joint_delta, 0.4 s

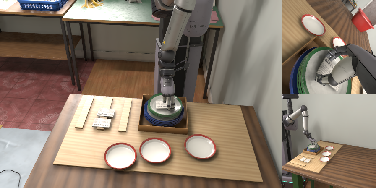R joints 133 -10 -12 133 -15 37 36, 428 -188 85, 3 11 -99, 97 -26 0, 48, tips 13 10 104, 20 69 105, 5 71 105, -8 35 52. Torso joints 743. Base. Camera 1228 -450 796, -77 13 -62, 16 99 1

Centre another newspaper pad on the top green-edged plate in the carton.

R491497499497503506501506t500497500i500503500m500502500r500500500
